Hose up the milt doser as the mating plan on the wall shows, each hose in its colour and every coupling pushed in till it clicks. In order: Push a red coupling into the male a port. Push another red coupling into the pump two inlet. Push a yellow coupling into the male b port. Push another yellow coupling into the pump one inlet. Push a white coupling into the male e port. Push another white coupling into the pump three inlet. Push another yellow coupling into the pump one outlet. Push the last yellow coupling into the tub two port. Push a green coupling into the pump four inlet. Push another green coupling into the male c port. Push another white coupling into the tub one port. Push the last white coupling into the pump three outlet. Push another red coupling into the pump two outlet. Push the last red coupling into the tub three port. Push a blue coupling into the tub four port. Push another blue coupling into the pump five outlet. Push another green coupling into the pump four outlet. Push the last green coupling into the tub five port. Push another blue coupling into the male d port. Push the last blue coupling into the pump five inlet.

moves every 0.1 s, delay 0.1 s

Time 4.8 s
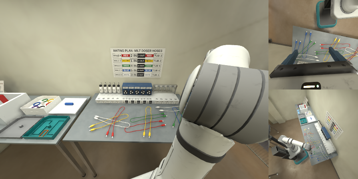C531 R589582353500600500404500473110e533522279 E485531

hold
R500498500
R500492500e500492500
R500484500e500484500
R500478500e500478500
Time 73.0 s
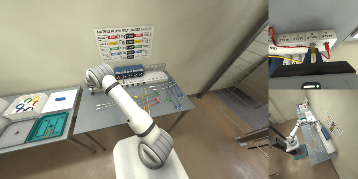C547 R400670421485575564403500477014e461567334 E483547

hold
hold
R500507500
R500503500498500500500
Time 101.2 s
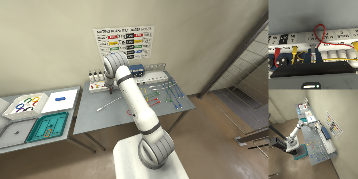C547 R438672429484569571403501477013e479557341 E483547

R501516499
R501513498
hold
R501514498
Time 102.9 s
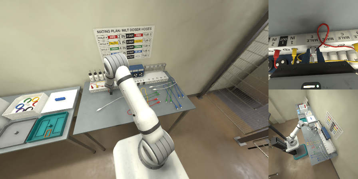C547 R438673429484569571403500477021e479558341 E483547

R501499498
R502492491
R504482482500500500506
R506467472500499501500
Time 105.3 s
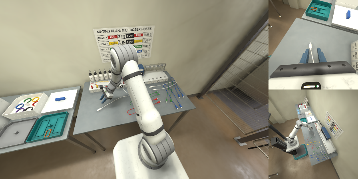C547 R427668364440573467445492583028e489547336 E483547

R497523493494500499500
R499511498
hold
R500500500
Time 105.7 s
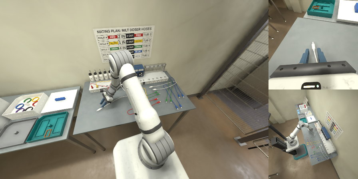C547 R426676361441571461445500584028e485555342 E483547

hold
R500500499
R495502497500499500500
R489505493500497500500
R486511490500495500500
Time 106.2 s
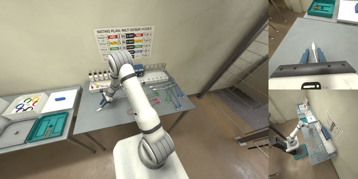C547 R424677361441571461444500583028e484556342 E483547

R486517489500495500500
R489519493500496500500
R494519496
R498515499
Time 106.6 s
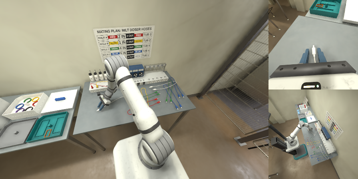C547 R419684357444571457439500579028e479561343 E483547

R500511500
hold
R500503500500500500471
hold
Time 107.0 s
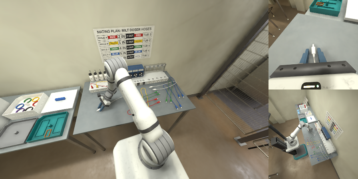C547 R419687357444571457439500579028e477564345 E483547

hold
hold
hold
hold
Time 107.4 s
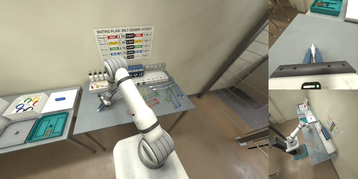C547 R419687357444570456439500579014e477564345 E483547

hold
hold
R500490502503501501500
R503475505505501501500
R514459510511498499500
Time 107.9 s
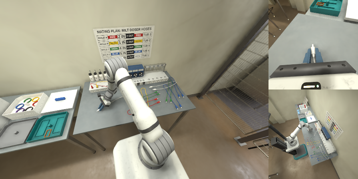C547 R419686357443571457439499579014e478563344 E483547

R524452517517495496500
R529458522523491492500
R530469524528487489500
R531476526530485487500
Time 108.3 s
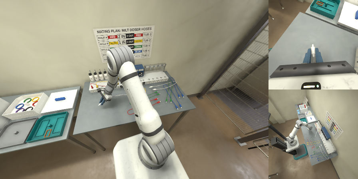C547 R426670362447579468436487576014e487546334 E483547

R532479528531485487500
R535481531531485487500
R538483534531485487500
R542484539531484488500
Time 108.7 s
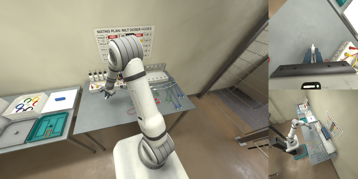C547 R441660375467594500417471547014e494535323 E483547

R544486542531483489500
R543490543528484490500
R540493542525485492500
R539495543524484491500
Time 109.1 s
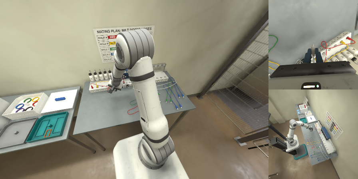C547 R457654392477591534405471513014e501530319 E483547

R543497548526483488500
R545502553526484486500
R545507558524487486500
R539511559519492489500
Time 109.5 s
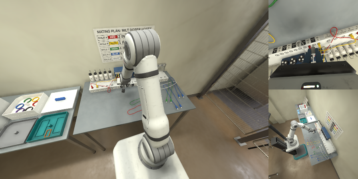C547 R471652408478580556402483486014e506532325 E483547

R531517558512498494500
R520521552506502497500
R510523539
R503520524501502500500
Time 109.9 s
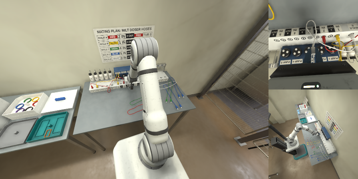C547 R486659434482568571403500476014e509543340 E483547

R500516510
R500512503501500500500
R500508499
R500505499
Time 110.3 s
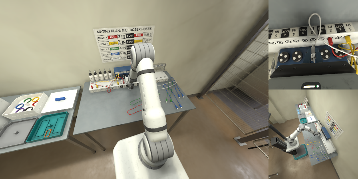C547 R487666440483567572403500477014e508549347 E483547

hold
hold
R500500500
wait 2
R500503499
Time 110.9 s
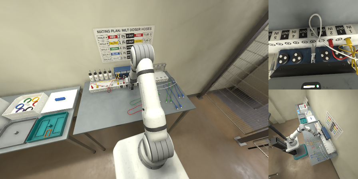C547 R487667440483567572403500477014e508550348 E483547

R500505498
R500507499
R500506500
R500507500
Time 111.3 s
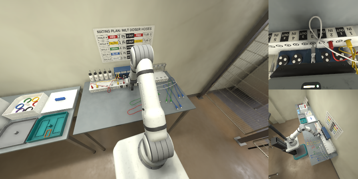C547 R487669440483567572403500477014e508551348 E483547

R500507499
R500506499499500500500
R500508500
hold
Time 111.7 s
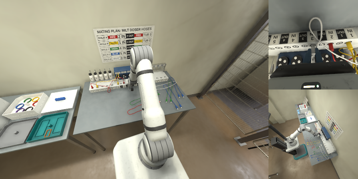C547 R487671440483567572403500477014e508552350 E483547

R500505500
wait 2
R500508499
R500511499498500499500
R500513499
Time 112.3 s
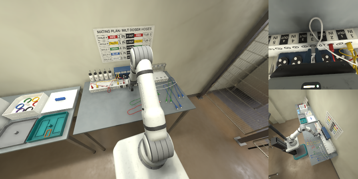C547 R486672440483567572403500477014e507553350 E483547

R501515499496500499500
R501515499
R501513498
hold
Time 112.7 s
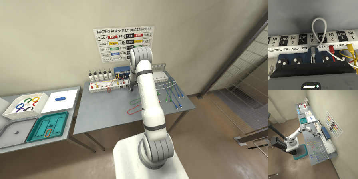C547 R486673440483567572403500477014e507554351 E483547

hold
R500505499498500500500
R500498499499500500500
R500496499
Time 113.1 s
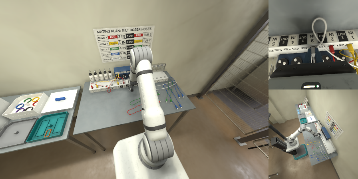C547 R486673440483567572403500477014e507554351 E483547

hold
hold
R500501499
R500506499
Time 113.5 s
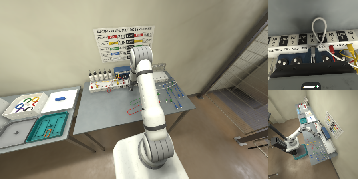C547 R487673439483568571403500477014e507553350 E483547

R500510499
R500512500
R500513500
hold
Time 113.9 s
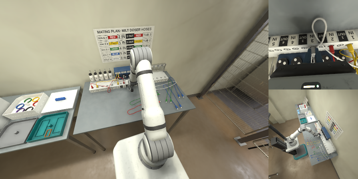C547 R486673441483566573403500477014e507555352 E483547

R500508500
R500502500
R500501500
hold
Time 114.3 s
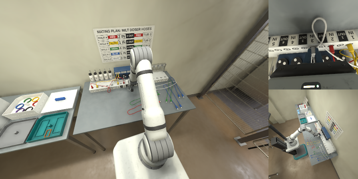C547 R486673440483567572403500477014e507554351 E483547

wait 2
R500502499
R500503499500500500510
R500504499500500500508
hold
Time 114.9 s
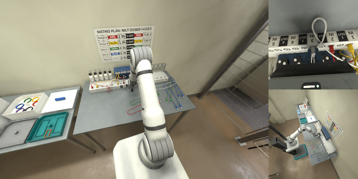C547 R486673440483567572403500477017e507554351 E483547

R500502500
R500501498
R502494491
R504483481500500500506
R507466473
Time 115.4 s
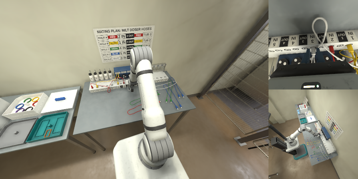C547 R487673439483567572403500477022e508553350 E483547

R510456469500501500500
R516454469494505502500
R524459473486510504500
R532475482478515505500
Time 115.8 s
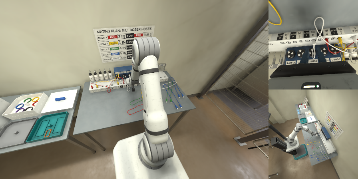C547 R491657426484569571402498479028e512538336 E483547

R536492492474518505500
R537509501472519504500
R538519506471520502500
R535527509471520501500
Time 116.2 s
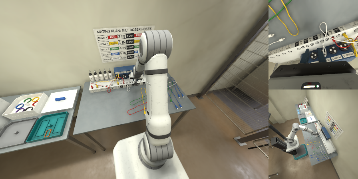C547 R505652422493588547401489505028e518533331 E483547

R531533510472518501500
R525540510477514500500
R520542508484510500500
R512534504490505499500
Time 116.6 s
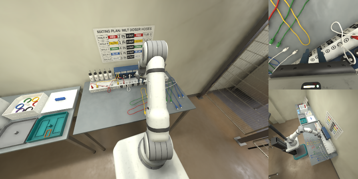C547 R517665426499599511406496533028e521548347 E483547

R505522501494501499500
R501510500
R500504500499500500500
hold
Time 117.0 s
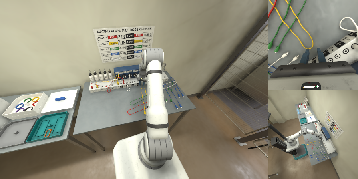C547 R521676427500600501407500537028e523557355 E483547

hold
R498507496500500500488
R496516492
R496525491
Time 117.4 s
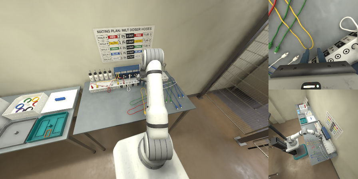C547 R521676427500600500407500537028e522558356 E483547

R497527494
R498523497
R499516499
R500508499
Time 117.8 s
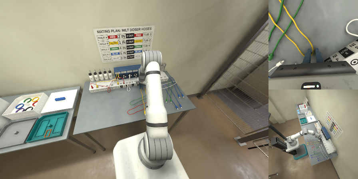C547 R519686424500600500407500537016e521562359 E483547

hold
R500502500500500500484
hold
hold
